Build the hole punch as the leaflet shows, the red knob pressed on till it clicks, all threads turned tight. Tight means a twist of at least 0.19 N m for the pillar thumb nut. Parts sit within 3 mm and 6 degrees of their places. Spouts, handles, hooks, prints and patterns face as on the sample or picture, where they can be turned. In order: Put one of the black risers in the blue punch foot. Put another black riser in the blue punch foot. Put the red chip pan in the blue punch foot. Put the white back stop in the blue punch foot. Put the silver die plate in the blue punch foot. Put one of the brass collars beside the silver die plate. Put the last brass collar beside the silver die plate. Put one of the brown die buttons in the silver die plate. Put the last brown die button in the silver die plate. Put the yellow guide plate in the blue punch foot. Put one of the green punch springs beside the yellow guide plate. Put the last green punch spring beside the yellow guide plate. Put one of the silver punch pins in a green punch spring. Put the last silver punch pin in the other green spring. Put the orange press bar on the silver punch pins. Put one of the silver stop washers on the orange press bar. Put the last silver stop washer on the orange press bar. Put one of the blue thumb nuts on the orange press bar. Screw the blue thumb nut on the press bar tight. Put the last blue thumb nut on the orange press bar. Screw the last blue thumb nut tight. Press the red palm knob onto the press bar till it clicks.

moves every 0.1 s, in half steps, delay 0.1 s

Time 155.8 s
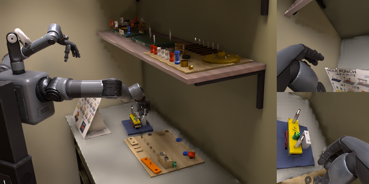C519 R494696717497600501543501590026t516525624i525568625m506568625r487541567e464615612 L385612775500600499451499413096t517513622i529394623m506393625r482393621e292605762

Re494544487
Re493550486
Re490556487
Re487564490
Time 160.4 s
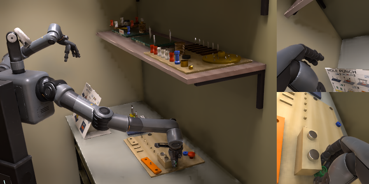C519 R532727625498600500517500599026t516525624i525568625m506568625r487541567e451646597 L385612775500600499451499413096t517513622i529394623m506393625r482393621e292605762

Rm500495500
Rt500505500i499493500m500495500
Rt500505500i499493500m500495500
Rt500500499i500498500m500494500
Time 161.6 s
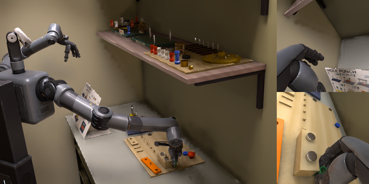C519 R532725625498600500517500599013t517531624i525560625m506562624r487541562e450644595 L385612775500600499451499413096t517513622i529394623m506393625r482393621e292605762

Rm500497499
Rr500501498
Rt500507498
R500498500i500495498r500501499
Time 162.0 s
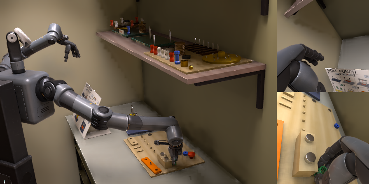C519 R532724625498600500517500599013t517532624i525560625m506562624r487541559e450644595 L385612775500600499451499413096t517513622i529394623m506393625r482393621e292605762

R500488500t500508498r500501499e503484497 L498490499e500492500
R500472500t501508498e501468496 L498474499e500476500
R498460499r500501499e499460497 L500460500e500462500
R497456501e500458500 L500456500e500456500
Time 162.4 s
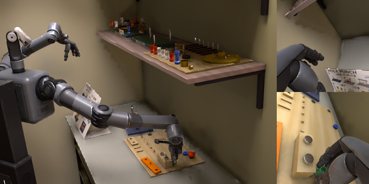C519 R532721625498600500517500599013t516532624i525560625m506562624r487542558e451640594 L385610775500600499451499413096t517513622i529394623m506393625r482393621e292603762

R498464499m500496499r500500499e501462503 L498464499e498462499
R500480500e501478503 L498478499e497478501
Rt502509498r500500499
hold
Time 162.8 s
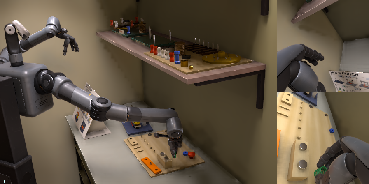C519 R532713624498600500517500599012t516532624i525560625m506562625r486543557e451633594 L385602775500600500451500413096t517513622i529394623m506393625r482393621e292595762

R500498500
hold
hold
R493496512500502500500 L500500500
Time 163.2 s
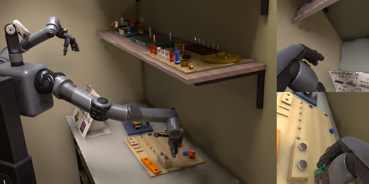C519 R532713625498600500517500599012t517532624i525560625m506562625r486543557e451633594 L385602775500600499451499413096t517513622i529394623m506393625r482393621e292595762

R489494528500504500500
R483490549500506500500
R473488567500508500500
R464484585500512500500
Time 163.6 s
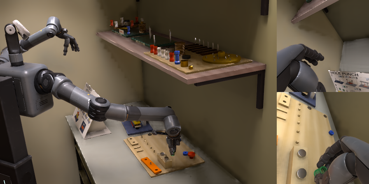C519 R530712631498600500519501598012t517532624i525560625m506562625r486543557e449631591 L386602775500600499451499413096t517513622i529394623m506393625r482393621e292595762

R462482595500514500500e497462481
R461482598500512500500e509458495
R460480600502512501500
R459482598502514501500
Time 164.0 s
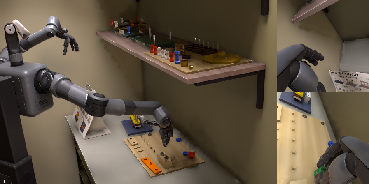C519 R522708650498600499528501596012t517532624i525560625m506562625r486543557e448623587 L385602775500600500451499413096t517513622i529394623m506393625r482393621e292595762

R461482598502514501500
R461482598500514500500
R461480598501514498500
R461480598503514499500
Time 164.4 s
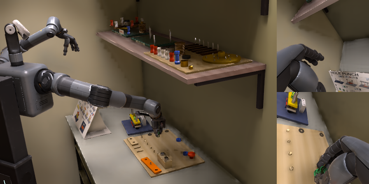C519 R513704672497600499538502592012t517532624i525560625m506562625r486543557e453615591 L385602775500600500451499413096t517513622i529394623m506393625r482393621e292595762

R462482597502514501500
R462482595502514501500
R463480597502514501500
R463480599500514500500
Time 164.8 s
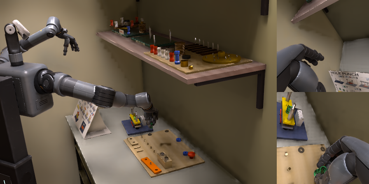C519 R504700694497600500547501588012t517532624i525560625m506562625r486543557e456621597 L385602775500600500451499413096t517513622i529394623m506393625r482393621e292595762

R461482598500514500500
R460482600500514500500
R461482598501512498500
R461482598501512498500
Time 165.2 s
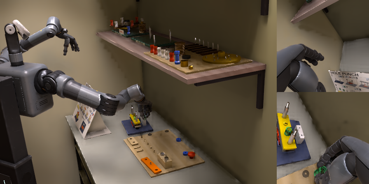C519 R495696716497600500556502583012t517532624i525560625m506562625r486543557e458635610 L385602775500600500451499413096t517513622i529394623m506393625r482393621e292595762

R461482598502514501500
R461484598502514501500
R459488598500512500500t500508498i500495499m500496498
R459494598500512500500
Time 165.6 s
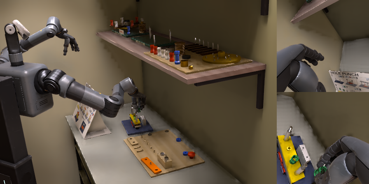C519 R487692738497600500564502577012t517532624i525560625m506562625r486543557e457644629 L385602775500600500451499413096t517513622i529394623m506393625r482393621e292595762

R463502593501512498500
R470518574501510498500
R479536554500506500500
R490556526500504500500
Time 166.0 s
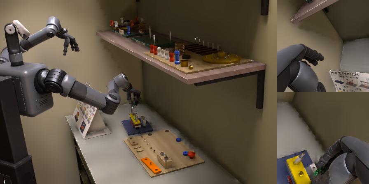C519 R478693758498600500571502571012t516532624i525560625m506562624r486543557e453649650 L385602775500600499451499413096t517513622i529394623m506393625r482393621e292595762

R497566507
R501556498
R501536498
R498518499
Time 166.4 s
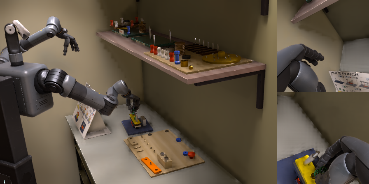C519 R477705762497600500572502570012t516532624i525560625m506562624r486543557e448652655 L385602775500600499451499413096t517513622i529394623m506393625r482393621e292595762

hold
hold
hold
R502504501503500503500e505496498
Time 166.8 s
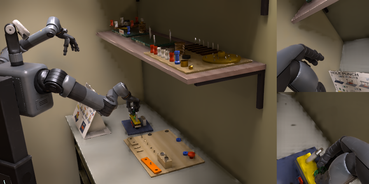C519 R477708762498600500572502570012t516532624i525560625m506562624r486543557e448653655 L385602775500600499451499413096t517513622i529394623m506393625r482393621e292595762

R504510501506500507500
R504508501
R502504501
hold
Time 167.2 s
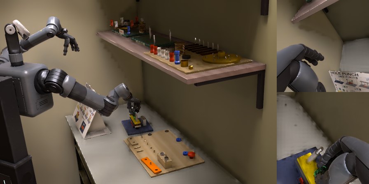C519 R477710762495600503572502570012t516532624i525560625m506562624r486543557e448653654 L385602775500600499451499413096t517513622i529394623m506393625r482393621e292595762

R496502500
R496502499
R501502496
R503504499
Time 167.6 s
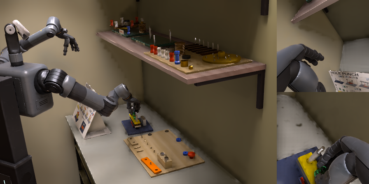C519 R477710762495600503572502570012t516532624i525560625m506562624r486543557e448653654 L385602775500600499451499413096t517513622i529394623m506393625r482393621e292595762

R500506500
hold
R500500500t502509498
hold
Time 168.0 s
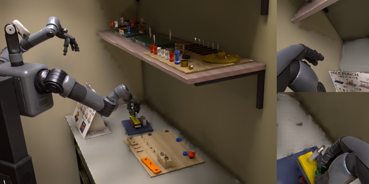C519 R477711762495600503572502570012t516532624i525560625m506562624r486543557e448653654 L385602775500600499451499413096t517513622i529394623m506393625r482393621e292595762

hold
R500500500t501504499i500498499m500498499
R500502500t499500500i500499500m500500501
Rt499499500i500501500m500501500
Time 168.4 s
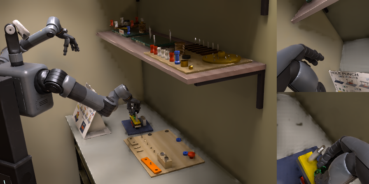C519 R477711762495600503572502570013t517531624i525560625m506562624r486543557e448653654 L385602775500600499451499413096t517513622i529394623m506393625r482393621e292595762

R500498500t499498500i500502500m500502500
R500486500t500498500i500502500m500503500
R500468500t500497500i500503500m500503500
R500446500t501495500i501508500m500506500r500499504
